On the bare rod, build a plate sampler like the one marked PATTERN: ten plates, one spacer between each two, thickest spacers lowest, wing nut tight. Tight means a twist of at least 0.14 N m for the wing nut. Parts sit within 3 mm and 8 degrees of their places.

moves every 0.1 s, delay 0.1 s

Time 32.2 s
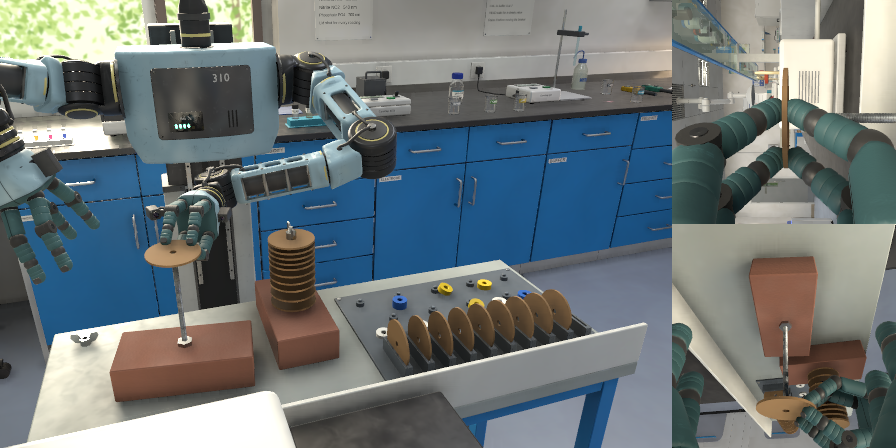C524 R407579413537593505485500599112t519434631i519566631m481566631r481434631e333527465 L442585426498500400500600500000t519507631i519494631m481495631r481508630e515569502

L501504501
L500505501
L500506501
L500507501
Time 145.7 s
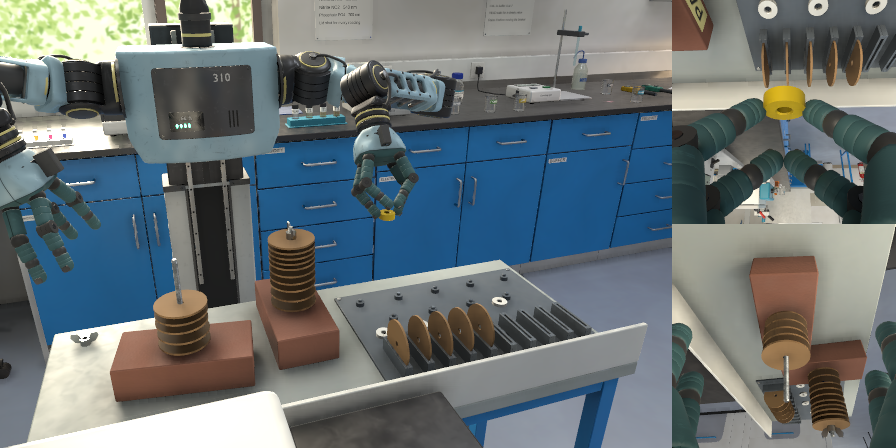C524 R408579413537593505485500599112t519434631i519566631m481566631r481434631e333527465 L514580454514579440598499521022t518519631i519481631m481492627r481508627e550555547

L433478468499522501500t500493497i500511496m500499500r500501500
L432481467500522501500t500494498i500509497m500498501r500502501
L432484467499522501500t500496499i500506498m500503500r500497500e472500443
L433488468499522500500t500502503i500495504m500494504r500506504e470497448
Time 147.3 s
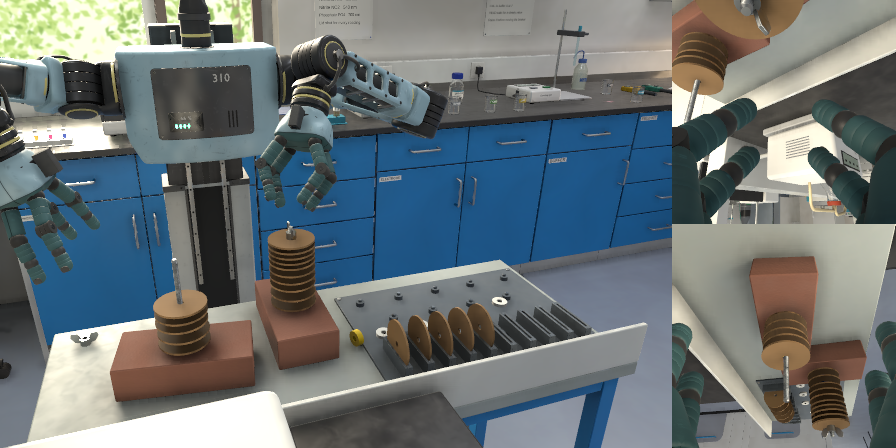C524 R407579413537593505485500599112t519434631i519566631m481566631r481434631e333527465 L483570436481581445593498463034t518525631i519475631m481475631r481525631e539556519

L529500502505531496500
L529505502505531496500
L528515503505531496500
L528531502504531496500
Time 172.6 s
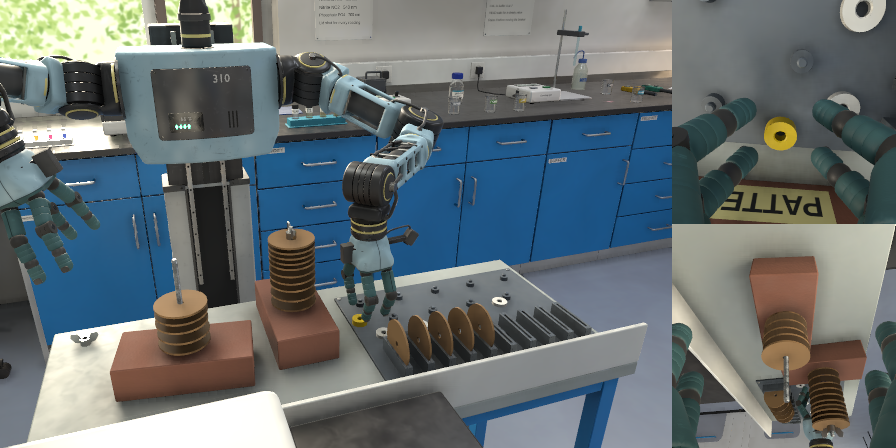C524 R407579413537593505485500599112t519434631i519566631m481566631r481434631e333527465 L512625452500600500542500409035t518526631i519475631m481474631r481527631e538567523

L496495498484476516500
L495495498484476516500
L495496498484476516500
L496496499484476516500
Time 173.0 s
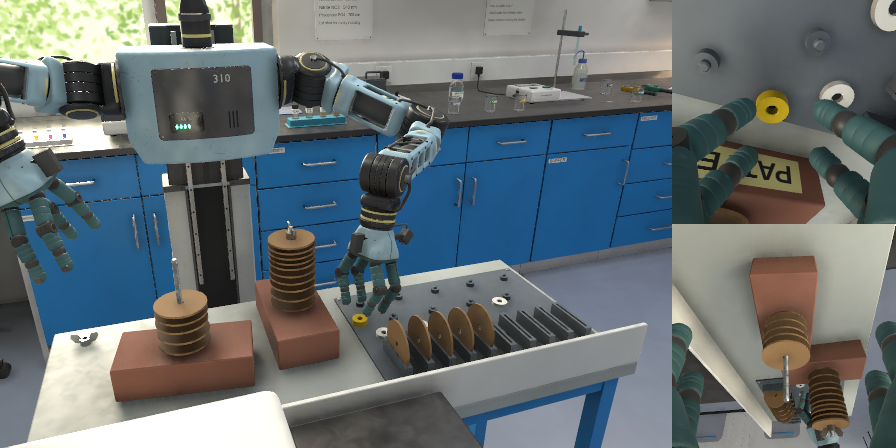C524 R408579413537593505485500599112t519434631i519566631m481566631r481434631e333527465 L510623450484595475570493429035t518526631i519475631m481474631r481526631e544569537

L496496499484476516500
L495496499484476516500
L495498499485479515500
L496502499487482512500
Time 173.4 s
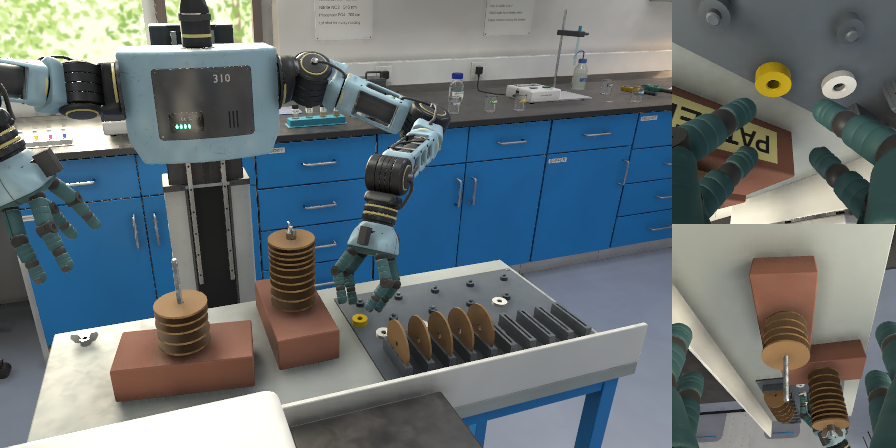C524 R408579413537593505485500599112t519434631i519566631m481566631r481434631e333527465 L508622449478585452588497453035t518526631i519475631m481474631r481526631e546569547

L497503500491488509500
hold
hold
hold
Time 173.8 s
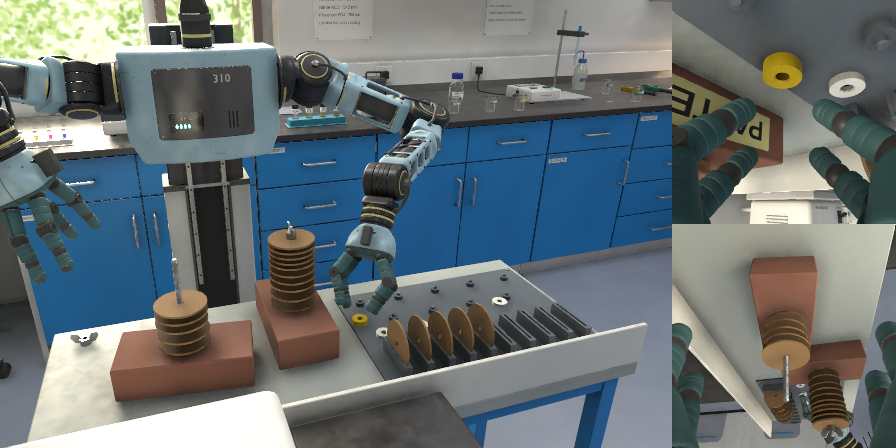C524 R408579413537593505485500599112t519434631i519566631m481566631r481434631e333527465 L508623449477579443593500463035t518526631i519475631m481474631r481526631e547569551

hold
L499506501
L499512501
L499516502
L500516502
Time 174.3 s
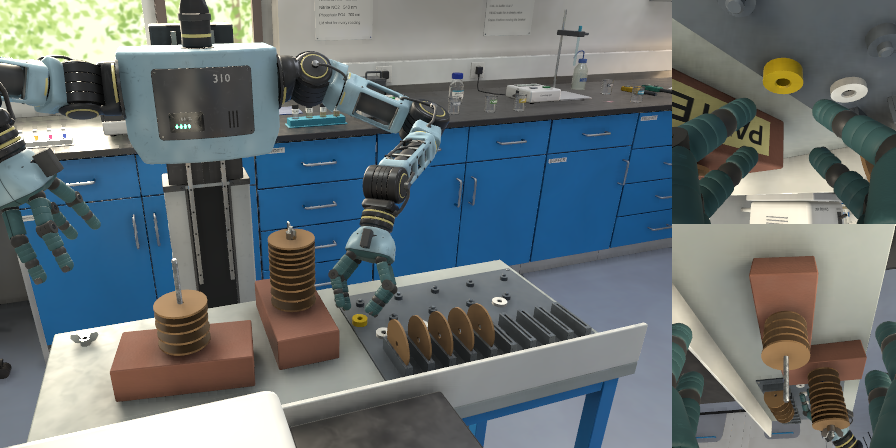C524 R408579413537593505485500599112t519434631i519566631m481566631r481434631e333527465 L507625449477579443593500463035t518526631i519475631m481474631r481526631e547570551

L500511502
hold
L499501501
hold
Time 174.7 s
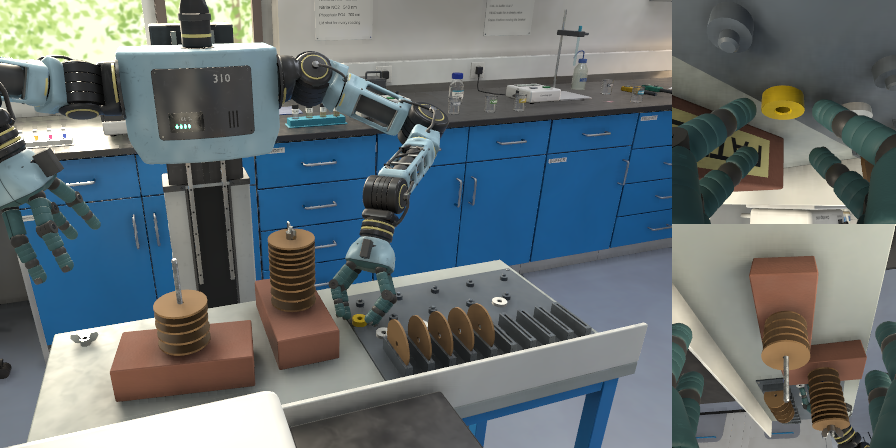C524 R408579413537593505485500599112t519434631i519566631m481566631r481434631e333527465 L507629449477579443593500463035t518526631i519475631m481474631r481526631e546571551

Lt501500500
Lt501494500i500506500m500506500r500494500
Lt501497500i500503500m500502500r500498500
Lt500494498i500508498m500507498r500493498
Lt500491497i500512496m500512496r500488496
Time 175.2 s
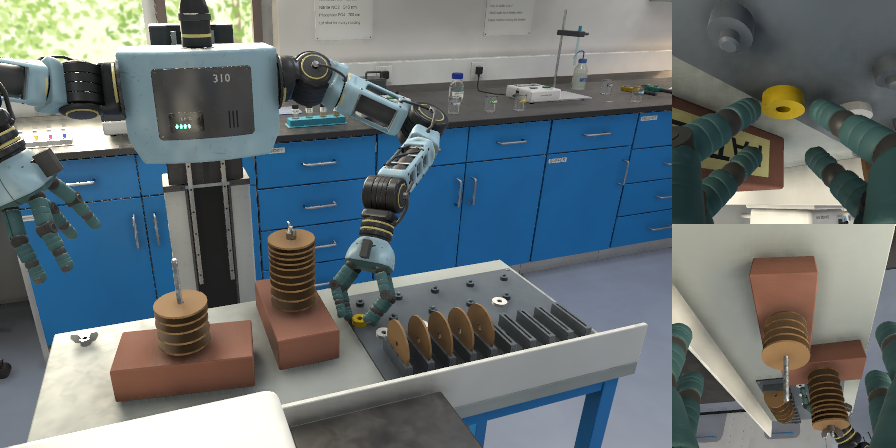C524 R408579413537593505485500599112t519434631i519566631m481566631r481434631e333527465 L507629449477579443593500463029t518523631i519478631m481477631r481523631e546571551

Lt500491497i500513496m500514496r500487496
Lt500494499i500510497m500508498r500492498
Lt500498500i500506499m500499501r500501501
L500498501t500499500i500504499m500495502r500505502
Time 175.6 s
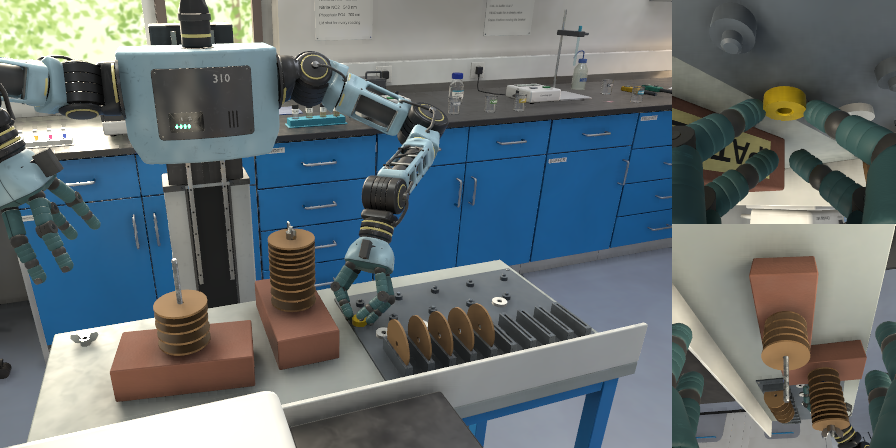C524 R407579413537593505485500599112t519434631i519566631m481566631r481434631e333527465 L507629449477579443593500463023t518520630i519481630m481488628r481512628e546571551

L500495501t500498500i500505499r500504502
L501483502t500498500r500503501
L501467504t500497499i500506498m500500501r500500501
L500446507i500506499m500501500
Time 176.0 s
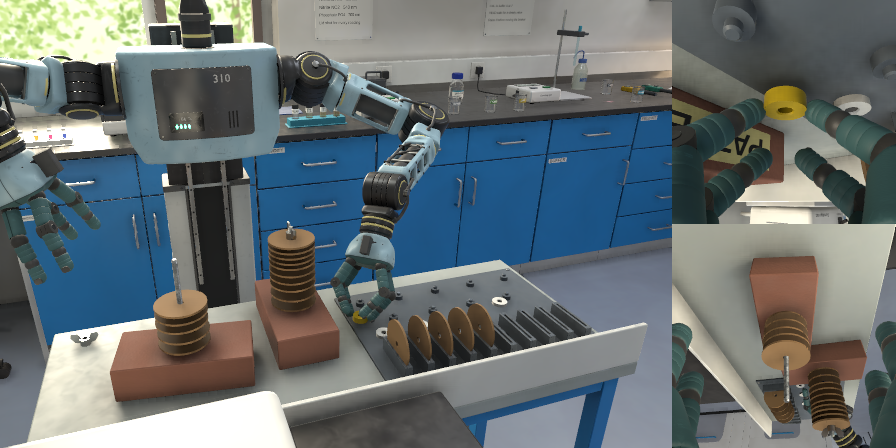C524 R408580413537593505485500599112t519434631i519566631m481566631r481434631e333527465 L508624449477579443593500463024t518521631i519481631m481484630r481516630e547569552

L498432507t500496499
L493423502500501500500t500495499i500508498m500503499r500497499e506477495
L486420496500502500500t500494499i500509497m500504498r500496498e503482483
L480420491t500493498i500511496m500505498r500495498
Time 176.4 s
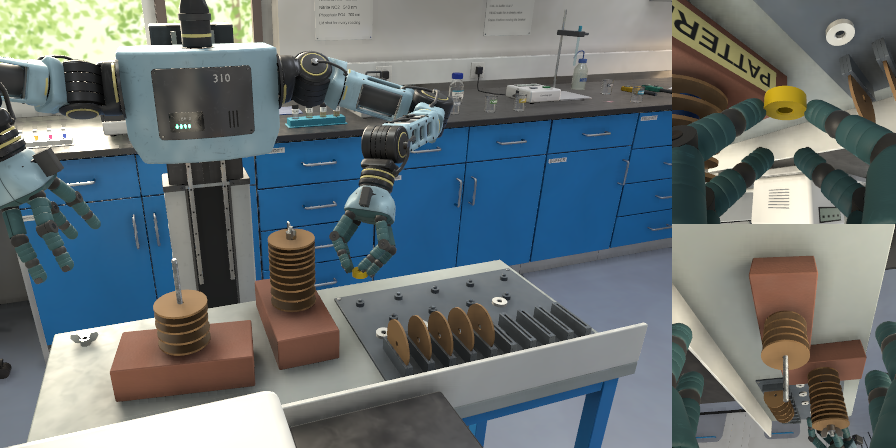C524 R408579413537593505485500599112t519434631i519566631m481566631r481434631e333527465 L506599450477579443593500463023t518520630i519481631m481487629r481514629e549561551

L476421489500503500500t500493498i500512496m500505498r500495498
L471423487500503500500t500492498i500513496m500504499
L466426485500504500500m500503499r500497499
L458433480500504500500
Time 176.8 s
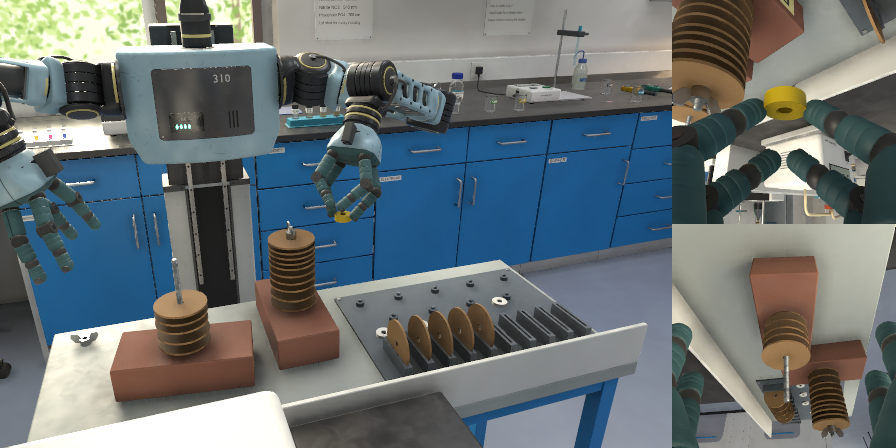C524 R408579413537593505485500599112t519434631i519566631m481566631r481434631e333527465 L498575446476579444592500460022t518520630i519481631m481491627r481509628e548559541

L450441476500505500500
L441457472499505500500t500495499i500509497m500497501r500503501
L434473469499506500500t500496499i500508498m500495502r500505502
L430492467499506500500t500495499i500509497m500497501r500503501e457486450
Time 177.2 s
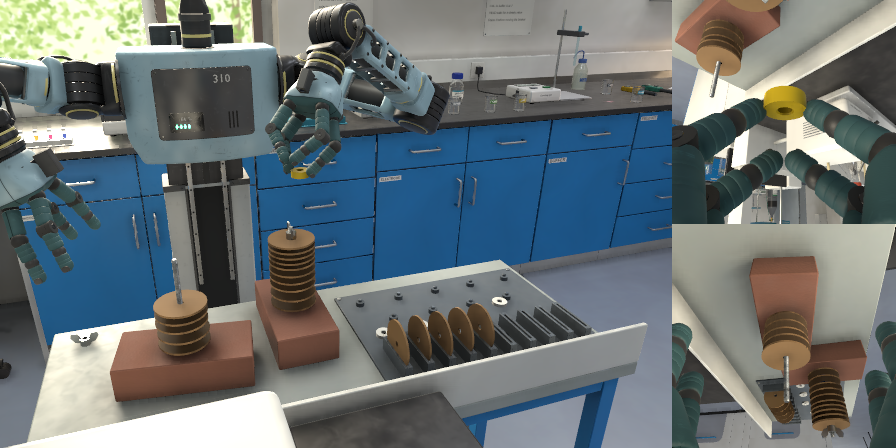C524 R408580413537593505485500599112t519434631i519566631m481566631r481434631e333527465 L477556435472579446589500454023t518520631i519481631m481490628r481510628e536552514

L429506466499506501500t500494498i500510496m500499500r500501500e454492456
L432521467499506501500t500493498i500512496m500502499r500498499
L436532470498506501500t500492497i500513495m500504498r500496498
L446543475498505501500m500503499r500497499
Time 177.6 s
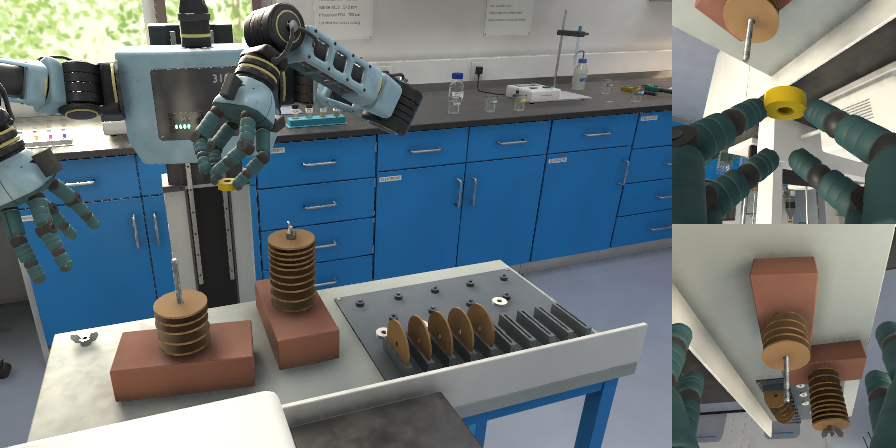C524 R407579413537593505485500599112t519434631i519566631m481566631r481434631e333527465 L456559424468580449585501448022t518520631i519481631m481490628r481511628e524549502

L457548481
L471545488
L482537494
L491523498499500500500
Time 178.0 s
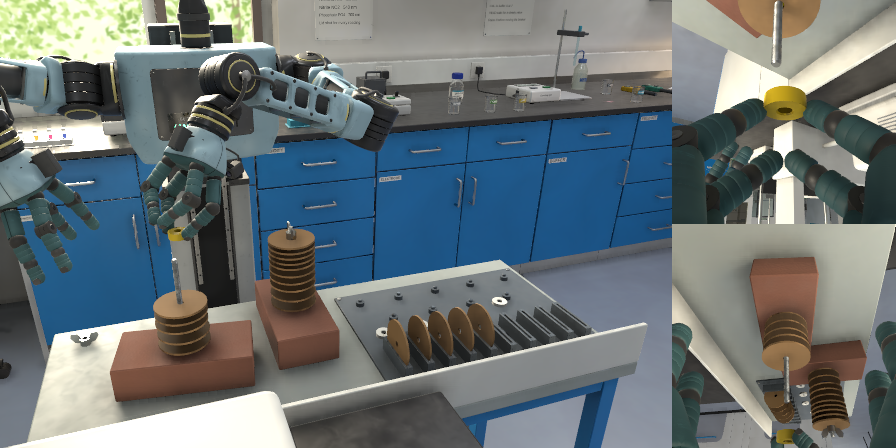C524 R407580413537593505485500599112t519434631i519566631m481566631r481434631e333527465 L440576416466579449584500445022t518519630i519481631m481492627r481508627e511556496

hold
Lt500495499i500509497m500496501r500504501
Lt500497500i500505499m500493503r500507503
Li500506498
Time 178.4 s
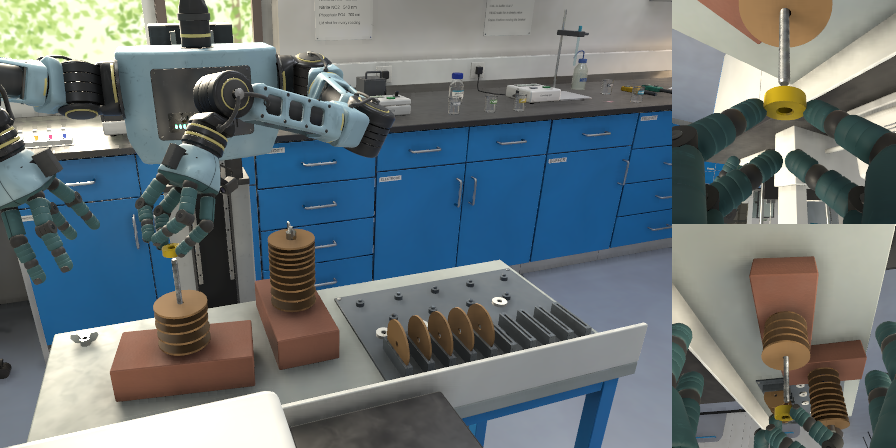C524 R407579413537593505485500599112t519434631i519566631m481566631r481434631e333527465 L439579416467579449584500445023t518520631i519481631m481489628r481511628e510558496

hold
Li500506498r500502500
hold
L502500502
hold
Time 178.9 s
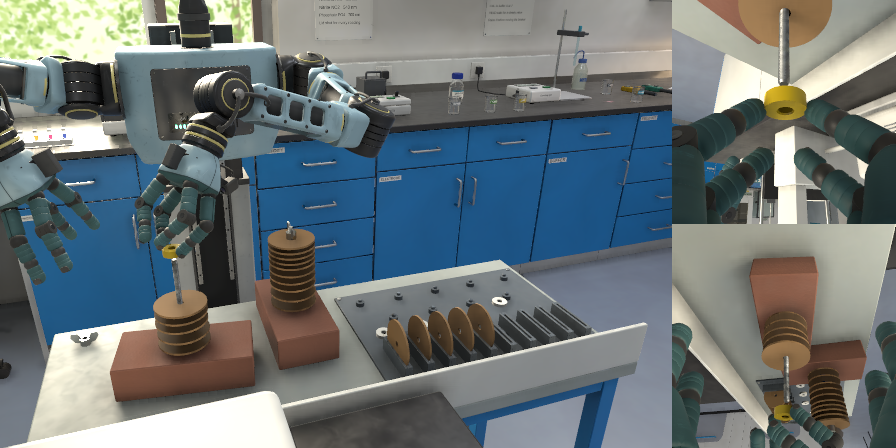C524 R407580413537593505485500599112t519434631i519566631m481566631r481434631e333527465 L439579416467579449584500445023t518520631i519481631m481485630r481515629e511558496

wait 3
L500499502
L500500502
L500501502
L500502502
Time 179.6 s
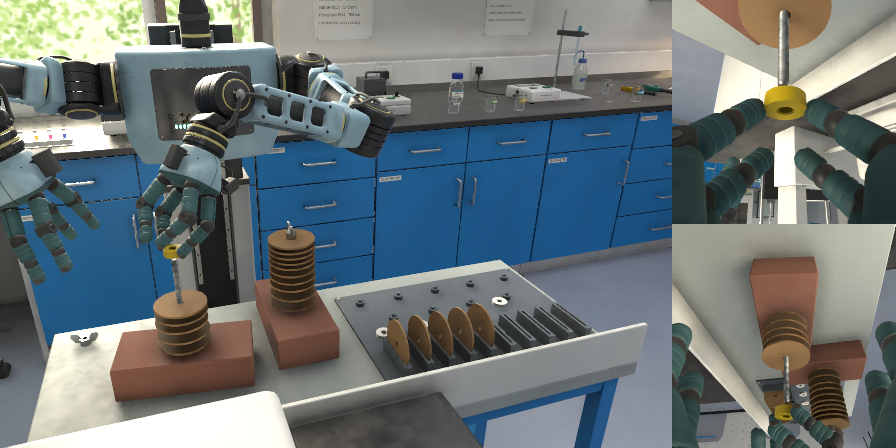C524 R407580413537593505485500599112t519434631i519566631m481566631r481434631e333527465 L440579416467579449584500445023t518520631i519481631m481485630r481515629e511558496

L500503502
L500504502
L500506502
L501506502
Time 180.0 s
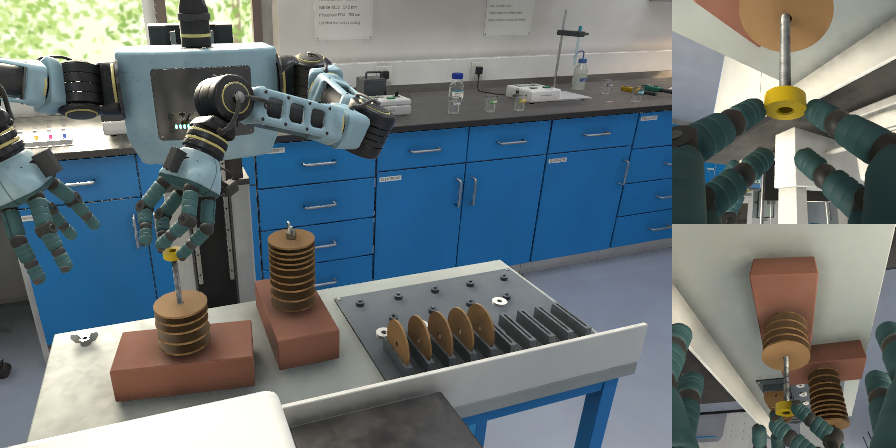C524 R407580413537593505485500599112t519434631i519566631m481566631r481434631e333527465 L439581416467579449584500445023t518520631i519481631m481485630r481515629e511559496

L501506502
L501507501
L501513501
L501520501
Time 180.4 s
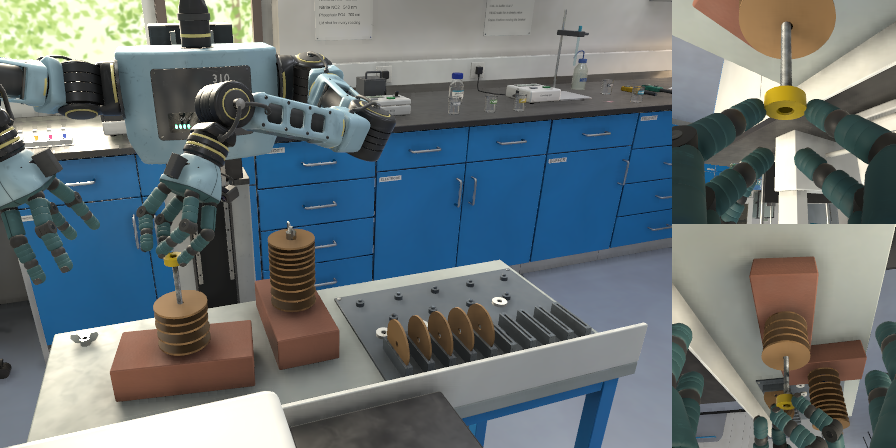C524 R407579413537593505485500599112t519434631i519566631m481566631r481434631e333527465 L439583417466579449584500445023t518520631i519481631m481485630r481515629e511560497

L501526502
L500529502
L501528502
L500525502
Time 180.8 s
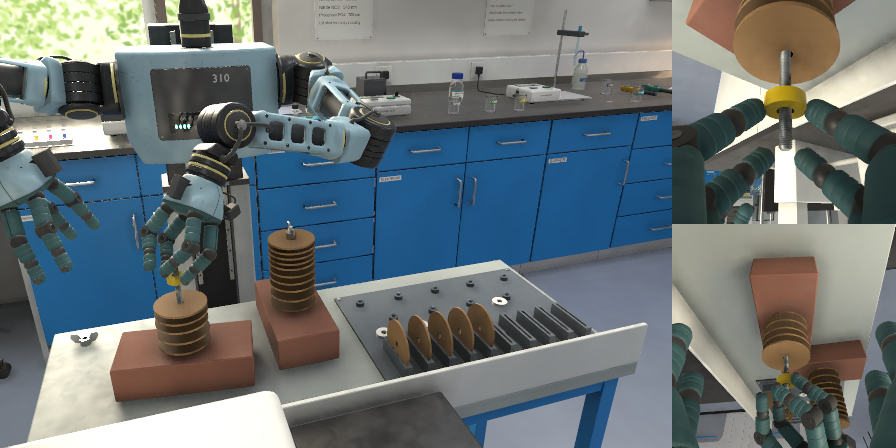C524 R407580413537593505485500599112t519434631i519566631m481566631r481434631e333527465 L439591417467579449584500445023t518520631i519481631m481485630r481515629e511564498

L501516502
hold
hold
hold
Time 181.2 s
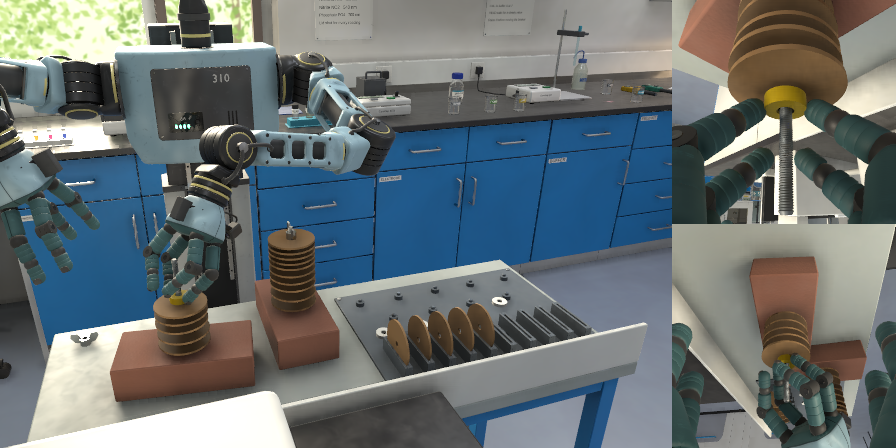C524 R407580413537593505485500599112t519434631i519566631m481566631r481434631e333527465 L439598417466579449584500445023t518520631i519481631m481485630r481515629e511567499

Lt500497499i500504499
Lt500499500i500501500
Lt500501500i500499500m500499500r500501500
L500499501t500504500i500497500m500496500r500504500
Lt500505500i500495500m500494500r500506500
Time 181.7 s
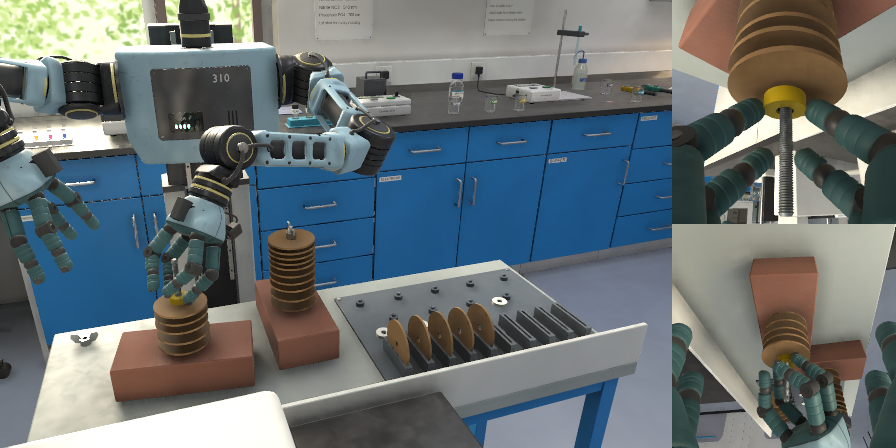C524 R407580413537593505485500599112t519434631i519566631m481566631r481434631e333527465 L439598417467579449584500445025t518521631i519480631m481485630r481515629e511567499

Lt500505500i500494500m500491501r500508501
Lt500502500i500496500r500507501
Lm500494501r500505501
L501499502r500503501
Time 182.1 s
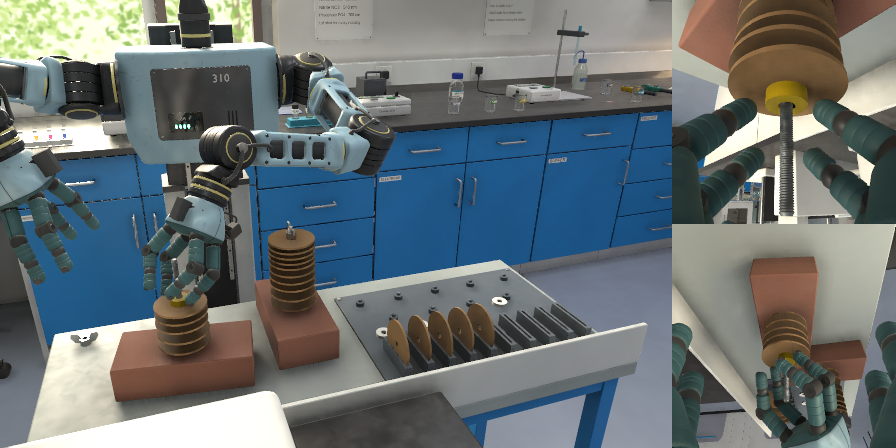C524 R407580413537593505485500599112t519434631i519566631m481566631r481434631e333527465 L439598417467579449584500445036t518526631i519474631m481477631r481523630e511567499

L503497505r500502501
L506494509
L511486516
L517478522
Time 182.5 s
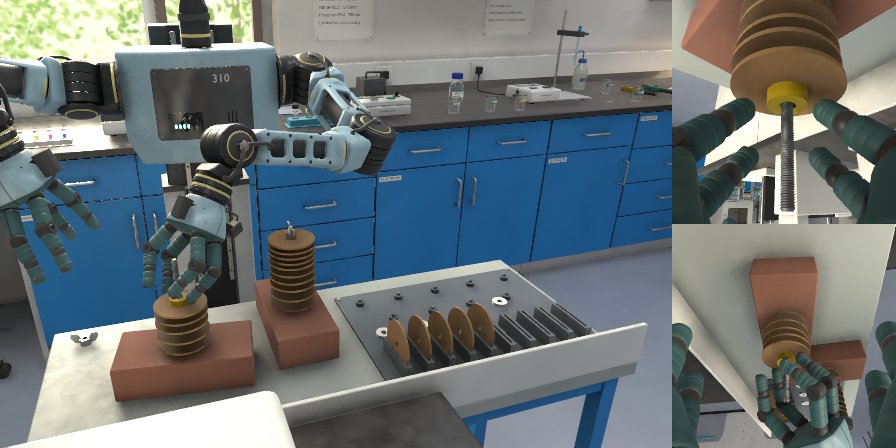C524 R407580413537593505485500599112t519434631i519566631m481566631r481434631e333527465 L440597418467579449584500445036t518526631i519474631m481475631r481526631e512567499

L528466528500497501500
L540459530501494500500
L555458526502488500500e538481522
L565464520503483500500
